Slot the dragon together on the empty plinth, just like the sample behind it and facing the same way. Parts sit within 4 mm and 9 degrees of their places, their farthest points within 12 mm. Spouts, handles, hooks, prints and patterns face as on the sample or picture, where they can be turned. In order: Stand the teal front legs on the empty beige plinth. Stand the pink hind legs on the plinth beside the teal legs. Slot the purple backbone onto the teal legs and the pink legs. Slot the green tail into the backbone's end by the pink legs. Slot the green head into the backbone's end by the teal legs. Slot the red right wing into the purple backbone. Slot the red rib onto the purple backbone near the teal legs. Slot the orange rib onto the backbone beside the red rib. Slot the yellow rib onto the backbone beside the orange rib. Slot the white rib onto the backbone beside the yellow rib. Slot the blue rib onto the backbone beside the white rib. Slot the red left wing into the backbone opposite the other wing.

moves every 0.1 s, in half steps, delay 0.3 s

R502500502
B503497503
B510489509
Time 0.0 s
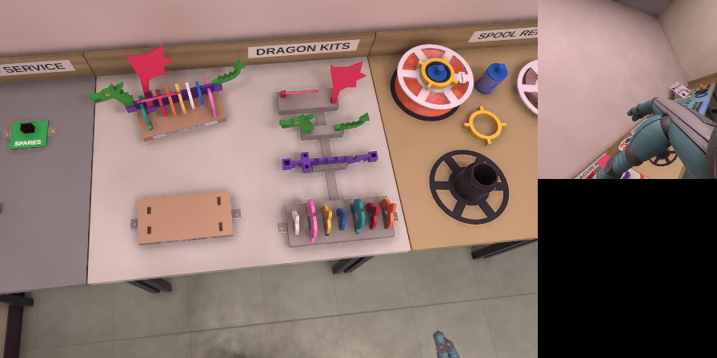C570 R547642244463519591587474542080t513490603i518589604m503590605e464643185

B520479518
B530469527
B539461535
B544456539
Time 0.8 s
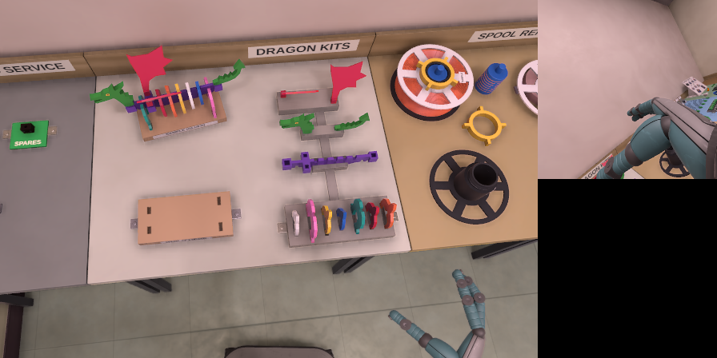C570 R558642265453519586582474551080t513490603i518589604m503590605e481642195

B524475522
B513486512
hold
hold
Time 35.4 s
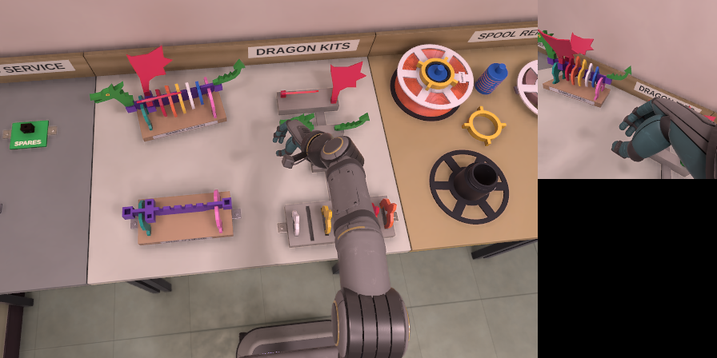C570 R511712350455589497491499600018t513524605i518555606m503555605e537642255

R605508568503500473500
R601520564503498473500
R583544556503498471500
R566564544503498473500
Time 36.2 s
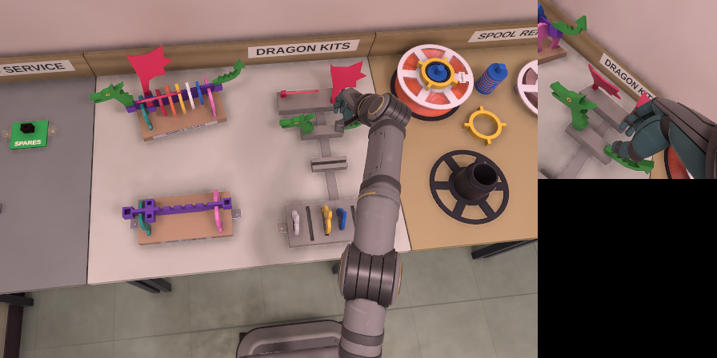C570 R549719374486599498489501599018t513524605i518555606m503555605e544663273

R500542500
R500534500
R500520498
hold
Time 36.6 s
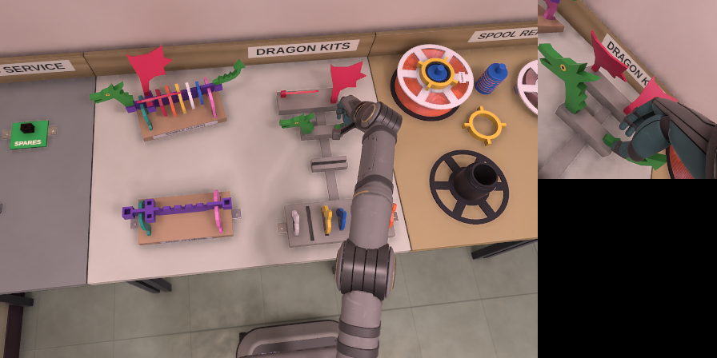C570 R552730375494600499489500599018t513524605i518555606m503555605e543668275

hold
hold
R500502500t500503500i500496500m500497500
Rt500505500i500493500m500495500
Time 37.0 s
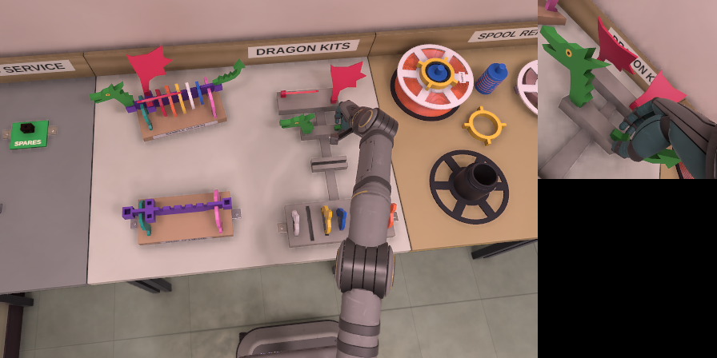C570 R552735375494600499489500599018t513524605i518555606m503555605e543669276

R500504500t500505500m500495500
Rt500505500i500493499m500495500
R500502500t500505500m500495500
Rt500500499i500498499m500495500
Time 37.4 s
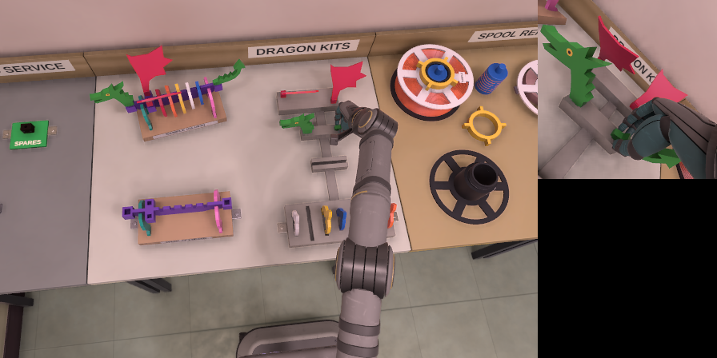C570 R552735375494600499489500599011t513527605i518550606m503552605e543669276

Rt500505498i499495498m501499499
R502498500t501510496i499492497m501498498
R502484500t501515495i499490496m501497497
R502464498m500496498
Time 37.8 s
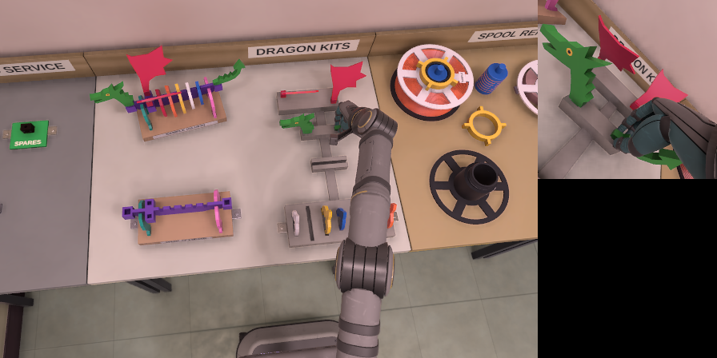C570 R551735375494600499489500599007t513529605i518548606m503548606e543669276

R493440493t501513496
R482426482500500498500
R455428463
R430438442e447414446
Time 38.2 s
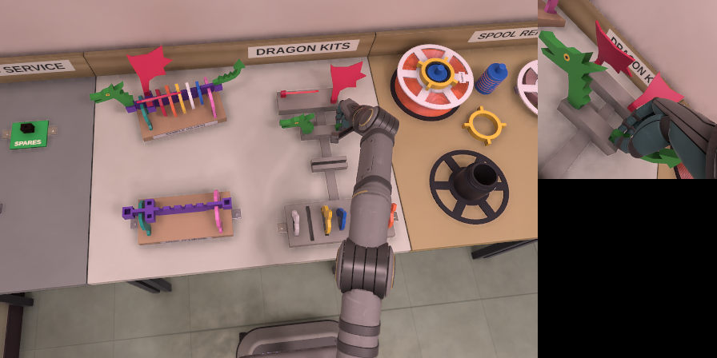C570 R552732375494600499489500599005t513530604i518547605m504548605e543669276

R412454426498500498500e439410433
R401464417e441418427
R399470416e448428424
R397474414
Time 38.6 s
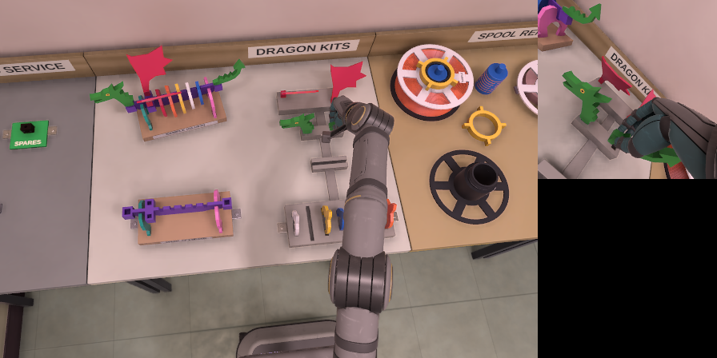C570 R543721368495600500489500599005t513530604i518547605m503549605e538658270

R397474416498500498500
R397474416
R397474416
R397474416
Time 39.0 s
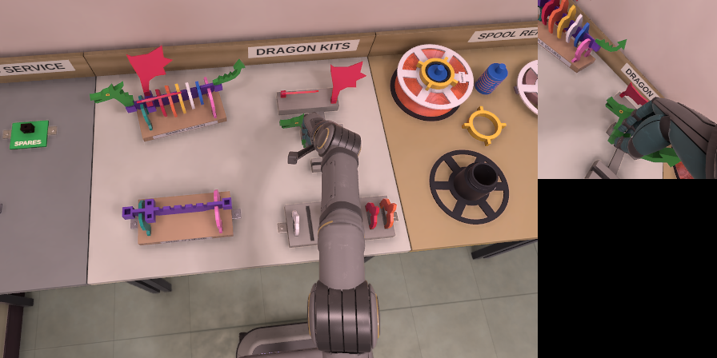C570 R525715354496600499489500599005t513530604i518547605m503549605e529644256

R397474416498500498500
R399474416
R399476418
R402480421
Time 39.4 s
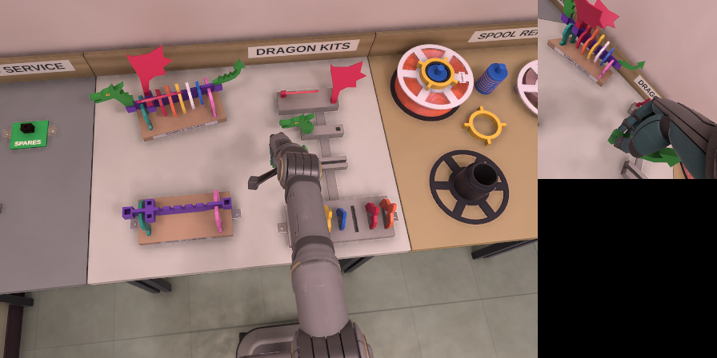C570 R507711339497600499489501599005t513530604i518547605m503549605e523637243

R417492434498500500500
R437506449
R464520470
R484528486
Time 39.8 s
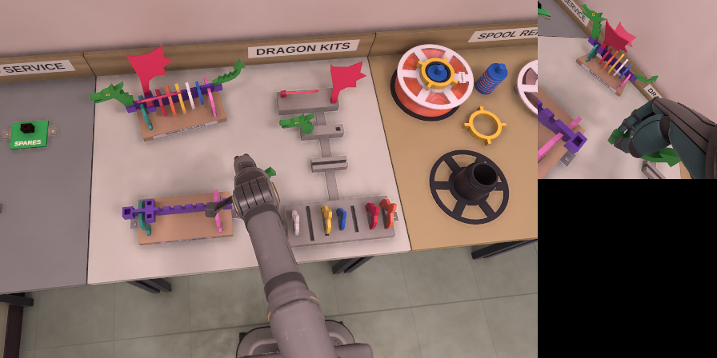C570 R490707324498600498489502599005t513530604i518547605m503549605e521633231

R498522496498500500500
hold
hold
hold
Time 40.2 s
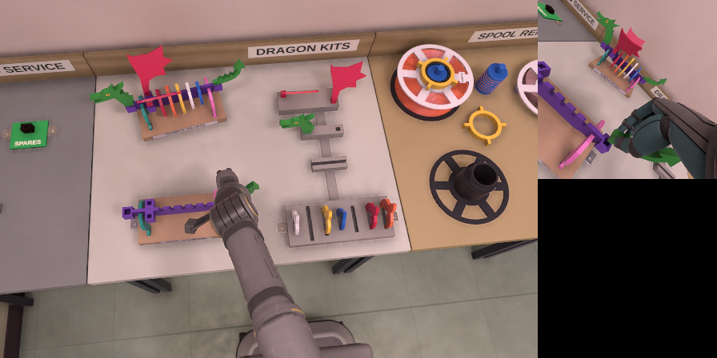C570 R483710319498600497489502599005t513530604i518547605m503549605e519633228

R500502502500502500500
R500504504500506500500
R500508502
R502508502498504500500t503513496i499491497m500495498
R502510500
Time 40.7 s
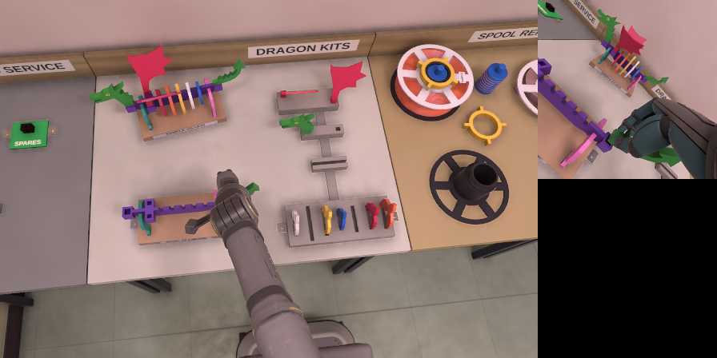C570 R483712319498600497490503599005t513530604i518547605m503549605e519633229

R502510502
R502514500
R504520500
R504526500500500500500
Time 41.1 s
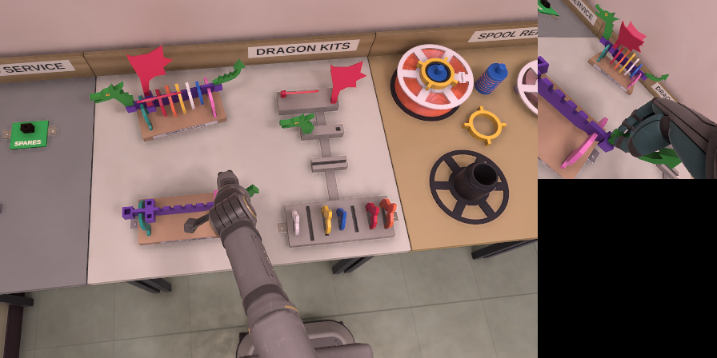C570 R483713319498600496492504600005t513530604i518548606m503548605e517634229

R502526500
R502520500
hold
hold
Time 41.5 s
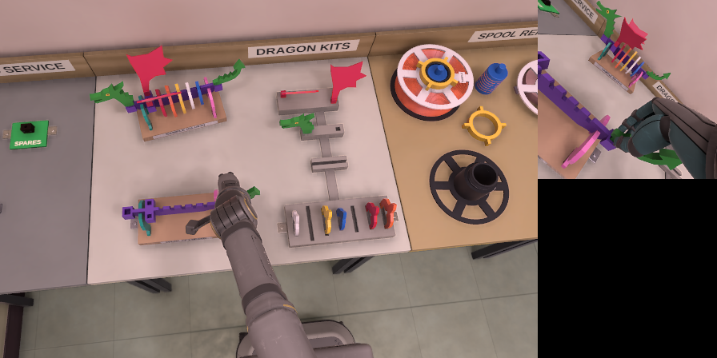C570 R484716319497600496492503600005t513530604i518548606m503548605e517634230

R502506502500494500500
R502506502502490500500
R502508502502490500500t501513495m501496498
R500510500
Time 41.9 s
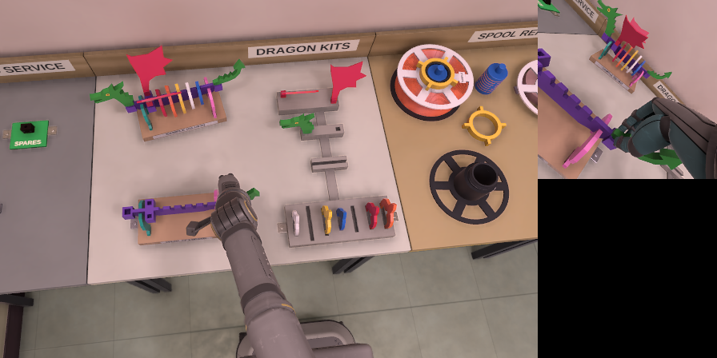C570 R484717319497600497492503600005t513530604i518548606m503548605e516634230

hold
hold
R500508500t500510497i500493498m500498499
R500506500t500503499i500498499m500499500
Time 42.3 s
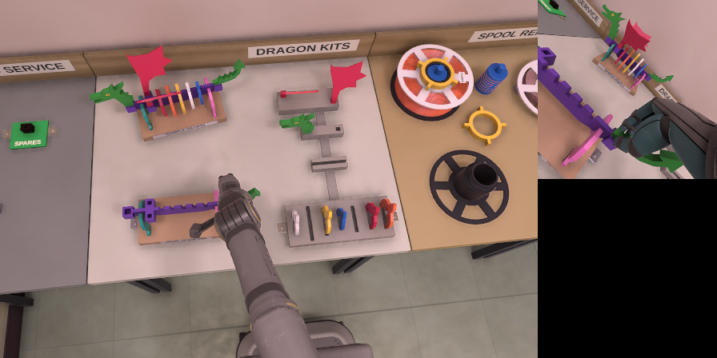C570 R484717319497600498487502599005t513530604i517547606m504547605e517634230

R500504500t500499500i500501500m500501500
R500498502t500499500i500501500m500501500
R502482502t500498500i500502500m500502500
R502462502t500498500i500503500m500503500
R506438503499500506500t500494500i500507500m500506500
R511424509497500512500t500495500m500506500
R529426523496502521500t500497500
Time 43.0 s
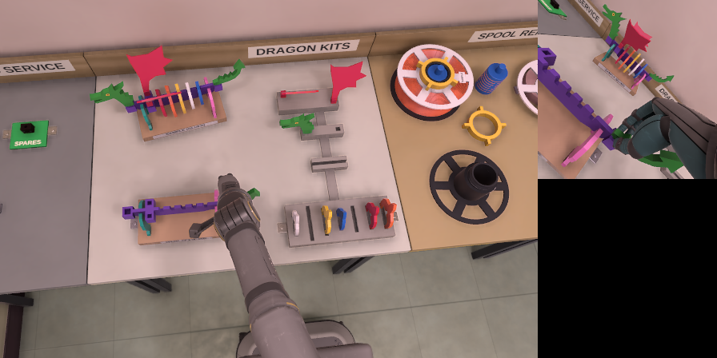C570 R484717319498600497487502599009t513528604i518549606m504549605e517634230

R550440542497502527500
R574466561498502531500
R590490578498500531500
R599512587498500531500
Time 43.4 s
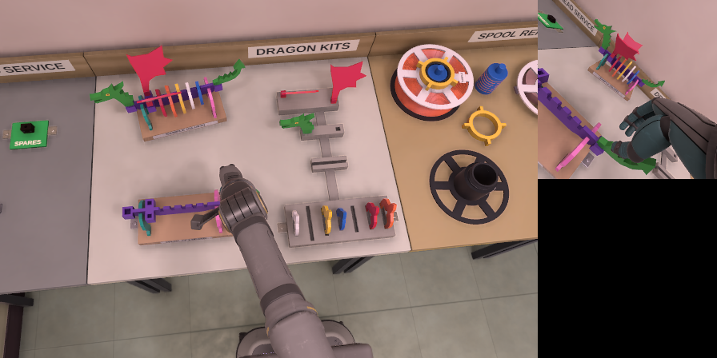C570 R485705321492600496487502599020t513523604i518556606m504555605e524632228

R600522589498500531500e502528580
R600526591498502531500
R600526589499502528500
R600528589499502528500
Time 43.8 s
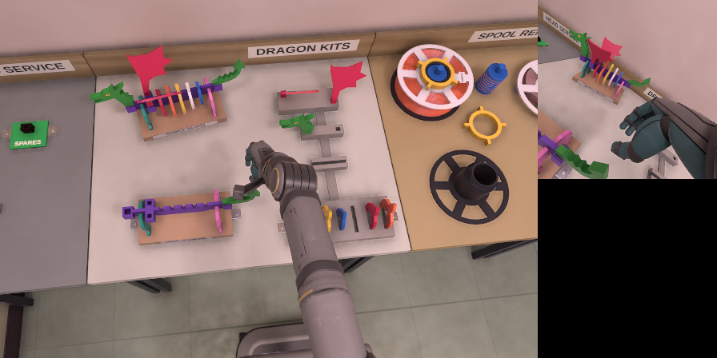C570 R496701330476597495487502599021t513523604i518556606m504556605e527633235

R599528587499500528500
R599528587498500531500
R599530587498502531500
R593536587498502531500
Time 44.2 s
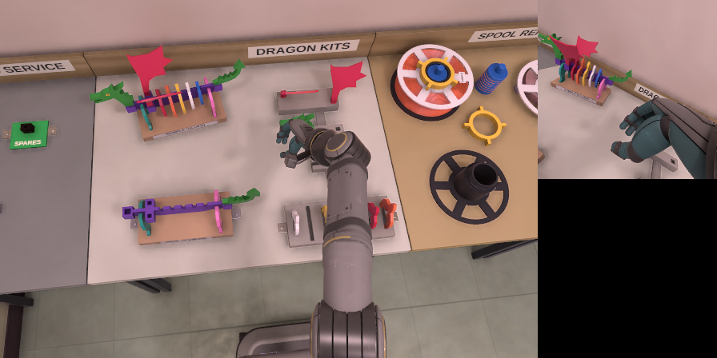C570 R513705346460591493488502599021t513523604i518556606m504556605e529640252

R583544583498502531500
R557558570500502532500
R526568551500502532500
R495570529499502528500
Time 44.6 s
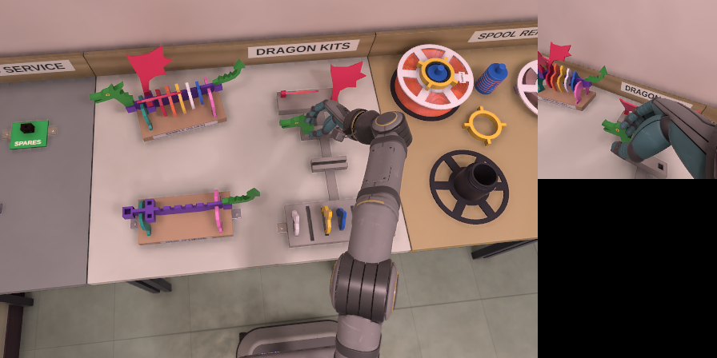C570 R531711363442581492488501599021t513523604i518556606m504556605e541656269

R477564513499502522500
R470552504
R470542500
R474534499500500502500
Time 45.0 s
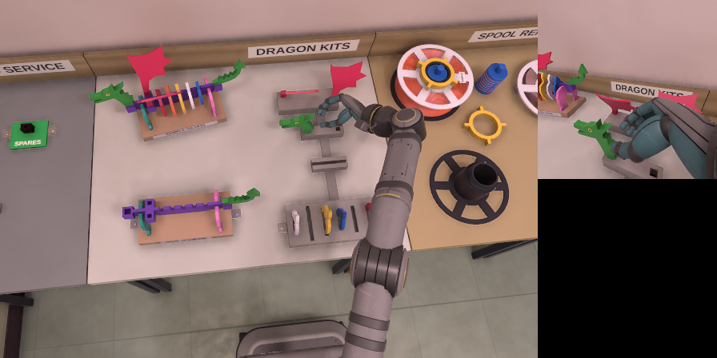C570 R538722373428569491488500599021t513523604i518556606m504556605e552680278

R477528497
hold
R494506499
hold
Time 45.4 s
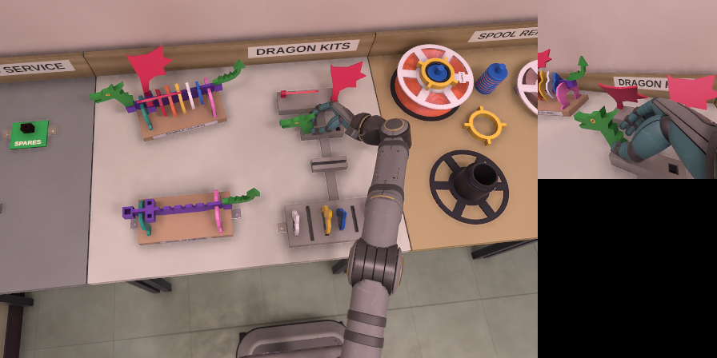C570 R533730373424564491489500599021t513523604i518556606m504556605e551683279

hold
R498500500t500505500i500493499m500496500
R498500498
R496502499t500505500m500496500
Rt500504500i500496500m500496500
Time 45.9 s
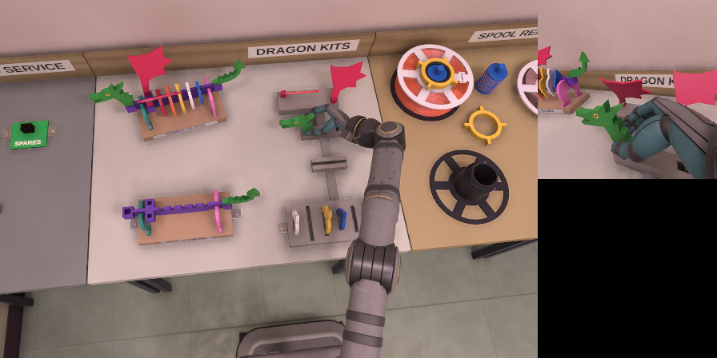C570 R531732373424564491489500599021t513523604i518556606m504556605e551683279

Rt500504500i500498500m500496500
Rt500499500i500501500m500496500
Rt500503499i500498499m499500500
Rt500508497i500495498m500499499
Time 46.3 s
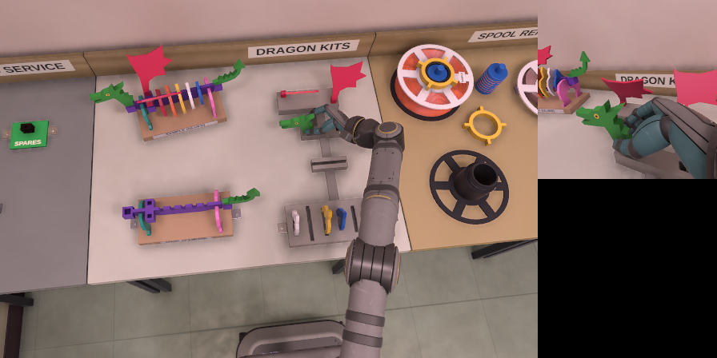C570 R530732373424564491489500599010t513527605i518550605m504551605e550683279

Rt501513495i499492497m500497498
R500498500t501514495i499491497
R500484500t501512496m500496498
R498466498
